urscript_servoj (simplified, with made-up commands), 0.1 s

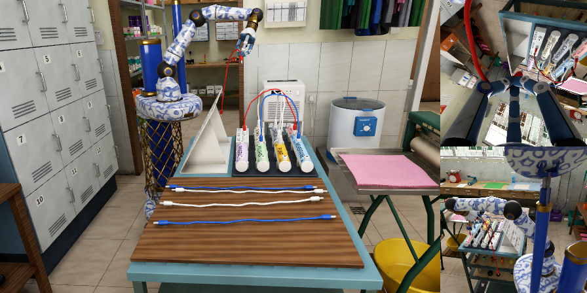R joints -77 31 -31 70 -24 101 20, 407 281 1212, 29 -62 -73, 90 44 -2, 0, tips 0 -8 148, 5 4 147, -8 7 148. Torso joints 562. Base. Camera 1715 -691 1345, -79 49 -37, 54 84 -4
servoj([-1.3435, 0.5332, -0.5429, 1.2165, -0.4275, 1.7587, 0.3434])
rq_move(255)
set_thumb([0.000, -0.008, 0.148])
set_index([0.005, 0.004, 0.147])
set_middle([-0.008, 0.007, 0.148])
set_torso([0.562])
set_base([0.000, 0.000, 0.0000])

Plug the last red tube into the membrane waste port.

servoj([-1.3452, 0.5277, -0.5435, 1.2225, -0.4286, 1.7577, 0.3442])
set_thumb([0.000, 0.000, 0.144])
set_index([-0.001, -0.001, 0.143])
set_middle([0.000, 0.000, 0.143])
set_base([0.000, 0.011, -0.0331])
